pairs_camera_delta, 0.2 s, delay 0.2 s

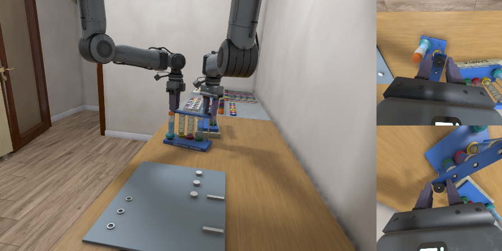R 98 -60 1044, -6 95 31, -73 -25 63, 35. L -66 -90 1101, -6 95 31, 34 -27 90, 35. Base. Camera 428, 6 -95 -31

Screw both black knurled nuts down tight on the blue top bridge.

R: position x=+0 y=+0 z=+0 rotation rx=+2.8 ry=-45.3 rz=-14.7 | L: position x=+0 y=+0 z=+0 rotation rx=+3.1 ry=-42.0 rz=-13.7 | base forward=+0 left=+0 turn_left=+0.0
